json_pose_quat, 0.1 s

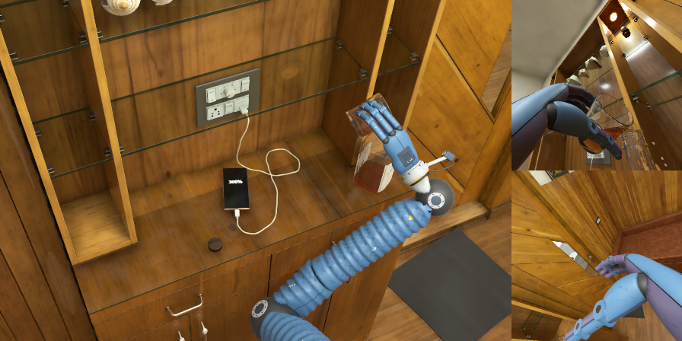R 574 -56 555, 51 81 -30, 76 -59 -27, 116, tips 15 -27 139, 23 111 142, 6 111 142, -11 111 137. L 703 478 269, 61 78 -10, 24 -31 -92, 79, tips 14 8 143, 22 -86 143, 6 -86 143, -11 -84 138. Camera -402 411 1331, 62 19 -76, 33 -94 3
{"right": {"position": [0.574, -0.056, 0.555], "rotation": [0.356, -0.754, -0.283, -0.473], "gripper": 0.116, "thumb": [0.015, -0.027, 0.139], "index": [0.023, 0.111, 0.142], "middle": [0.006, 0.111, 0.142], "ring": [-0.011, 0.111, 0.137]}, "left": {"position": [0.703, 0.478, 0.269], "rotation": [0.580, -0.735, 0.103, -0.336], "gripper": 0.079, "thumb": [0.014, 0.008, 0.143], "index": [0.022, -0.086, 0.143], "middle": [0.006, -0.086, 0.143], "ring": [-0.011, -0.084, 0.138]}}

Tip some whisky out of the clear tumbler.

{"right": {"rotation": [0.356, -0.754, -0.283, -0.474]}, "left": {"position": [0.703, 0.478, 0.270], "rotation": [0.581, -0.735, 0.103, -0.336], "gripper": 0.065, "thumb": [0.015, -0.012, 0.147], "index": [0.022, -0.072, 0.141], "middle": [0.006, -0.078, 0.142], "ring": [-0.010, -0.081, 0.137]}}
